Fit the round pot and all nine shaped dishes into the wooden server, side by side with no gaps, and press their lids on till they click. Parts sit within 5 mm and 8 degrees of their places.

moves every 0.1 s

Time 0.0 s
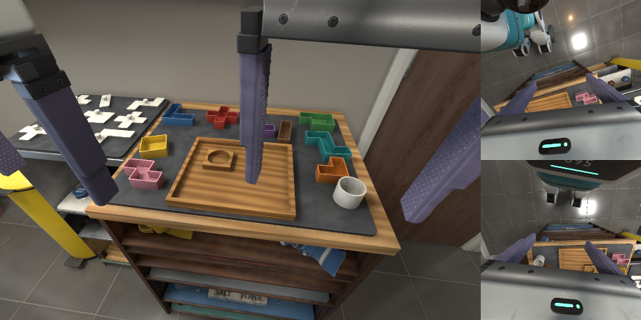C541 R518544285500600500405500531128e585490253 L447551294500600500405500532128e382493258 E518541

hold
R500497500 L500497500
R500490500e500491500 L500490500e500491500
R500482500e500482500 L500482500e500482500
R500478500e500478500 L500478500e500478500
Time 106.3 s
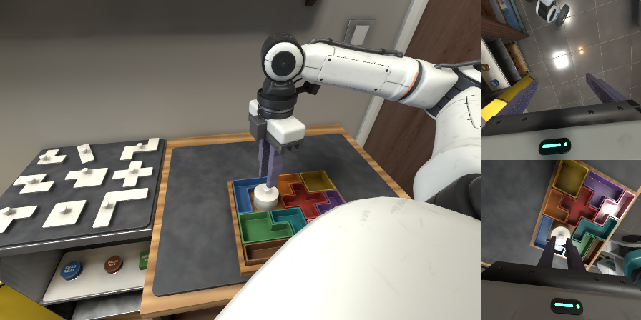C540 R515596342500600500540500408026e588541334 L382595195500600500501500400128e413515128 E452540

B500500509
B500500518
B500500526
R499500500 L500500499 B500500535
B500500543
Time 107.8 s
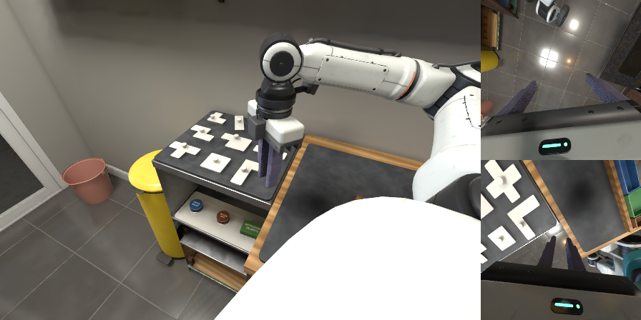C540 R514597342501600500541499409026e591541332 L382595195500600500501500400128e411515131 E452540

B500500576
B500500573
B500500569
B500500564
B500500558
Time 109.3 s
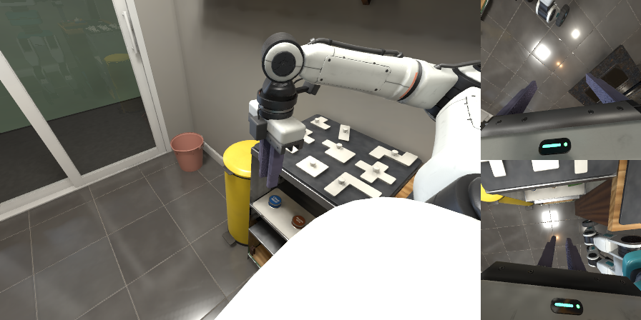C540 R515596342500600500541500409026e588542334 L382595195500600500501500400128e415515127 E452540

B532499475
R500501500500501500500 L500500501 B540499470
L500500502 B547499465
R500501501 L499501502 B552498460
B557497456
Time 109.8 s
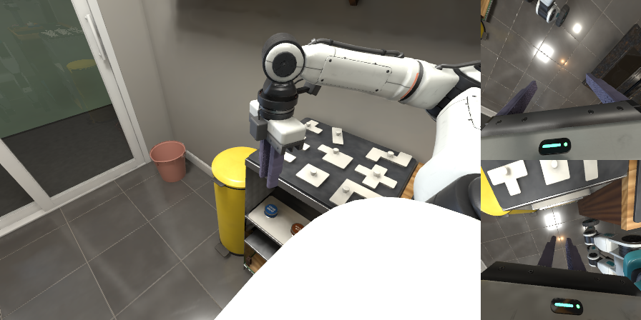C540 R515597342500600500540500408026e589542334 L382596196500600500501500400128e417515125 E452540

B561497453
B565497451
R500500500 B567497449
B568497448
B568497447
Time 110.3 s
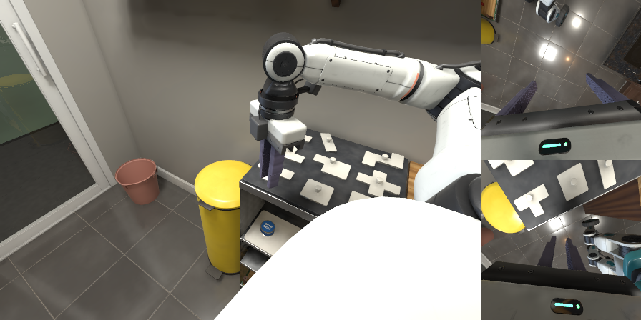C540 R515597342500600500540500408026e589542333 L382596196500600500501500400128e418515124 E452540

B567497448
B566497450
B563497452
B559497455
B554498458
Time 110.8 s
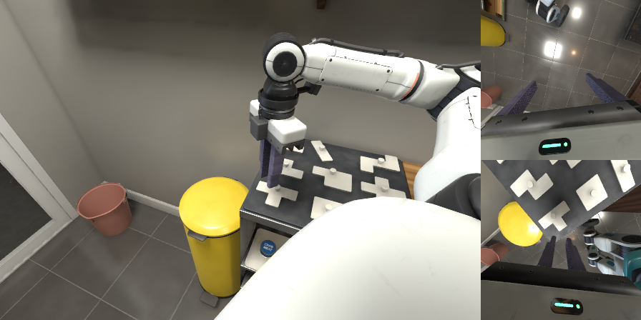C540 R515597342500600500540500408026e589542333 L382596195500600499501499400128e417515125 E452540

B548498462
B542499467
B535499473
B528499479
L501500499 B520500485
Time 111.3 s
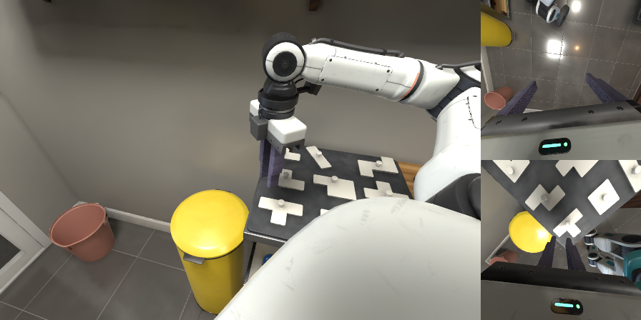C540 R515597342500600500540500408026e589542333 L382596195500600499501499400128e414515127 E452540

R499500500 B511500491
R499499499 B504500496
L501499499 B500500492
B499500481
B500500468
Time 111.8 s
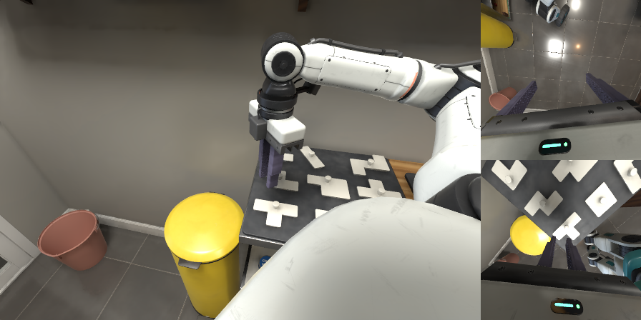C540 R515596342500600500540500408026e587542335 L382595195500600500501500400128e414515127 E452540

R501501501 L500500501 B501500457
B501500447
R501500500 B500500439
L500500501 B500500433
B500500428
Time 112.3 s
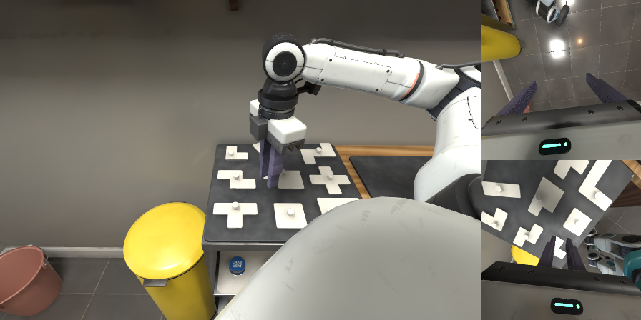C540 R515596342500600500540500408026e585542336 L382596196500600500501500400128e415515126 E452540

R500500500 B500500426
B500500425
B500500427
B500500431
B500500436
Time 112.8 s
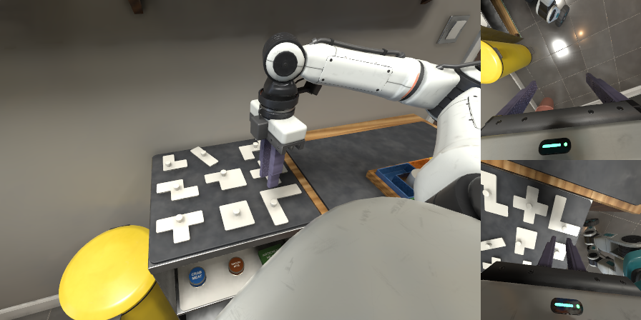C540 R515596342500600500540500408026e586542336 L382596196500600499501499400128e415515126 E452540

B500500444
B500500453
L500500499 B500500463
R499500500 B500500474
B500500487
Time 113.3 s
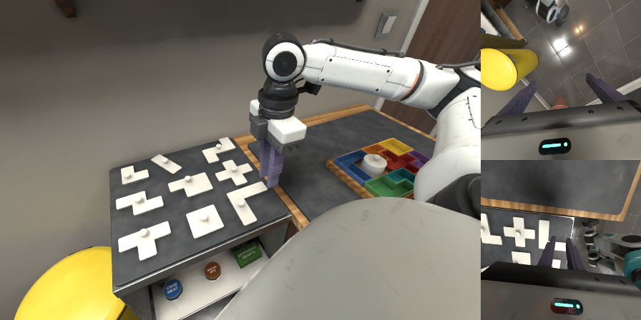C540 R515597342500600500540500408026e588542334 L382595195500600499501499400128e413515128 E452540

R499500500 L500500499
hold
hold
hold
R490504497500500499503
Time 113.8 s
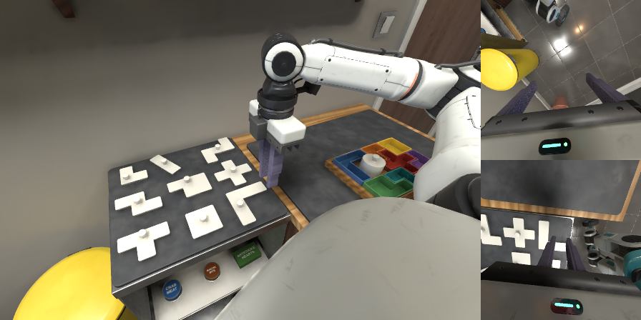C540 R514597342500600500540500408026e588542334 L382595195500600500501500400128e413515128 E452540

R479508493501499498500
R467511490501499497500
R458513488502499497500
R454515486502499497500
R453515485502499497500
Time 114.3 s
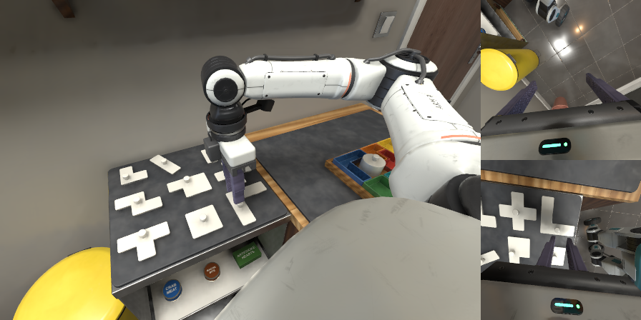C540 R493604336507600503542500409029e566540345 L382595195500600500501500400128e413515128 E452540

R455515486502498497500e442498512
R458516487501498497500e447500507
R469514491501499498500e462502503
R482512495
R492507498
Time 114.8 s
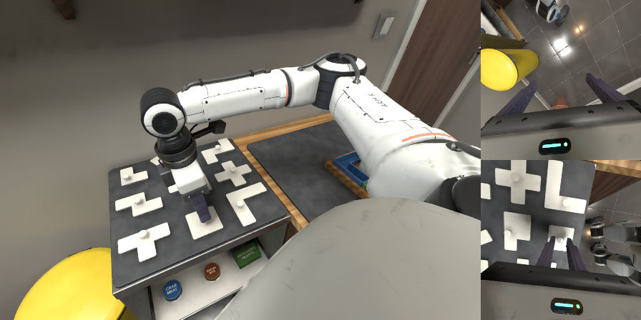C540 R476612331512599505543499410029e541541349 L382596195500600500501500400128e413516128 E452540

hold
hold
hold
R500505500
R500510501
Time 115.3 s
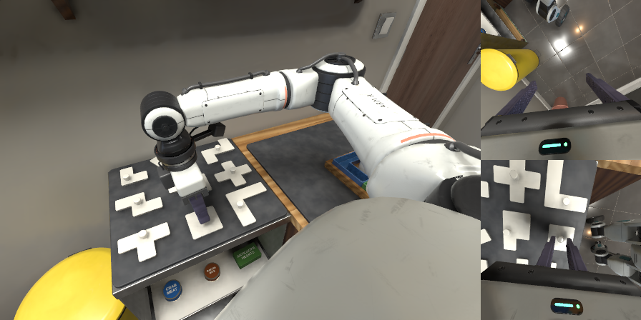C540 R476614330511599505543500410029e541542349 L382596195500600500501500400128e413516128 E452540

R500513501
R500513500
R500510500
R500506500
hold
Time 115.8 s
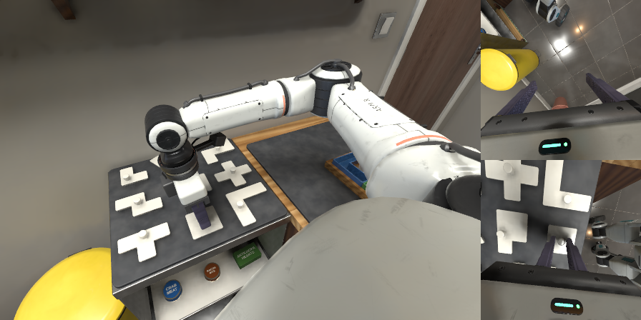C540 R476619331511599505543500410029e540545349 L382596195500600500501500400128e413516128 E452540

hold
R500500500
hold
R500500500500500500471
hold
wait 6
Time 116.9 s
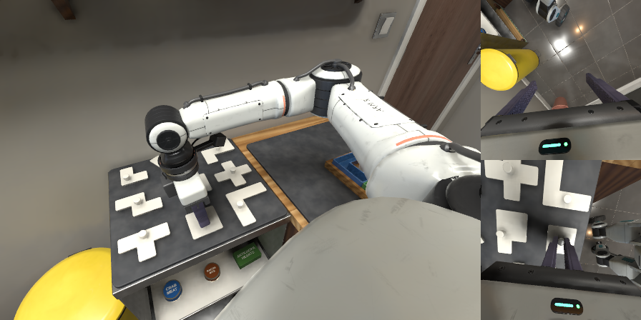C540 R476619331511599505543500410016e540545349 L382596195500600500501500400128e413516128 E452540

R501488501
R503475502
R510464507
R520459513
R531464519
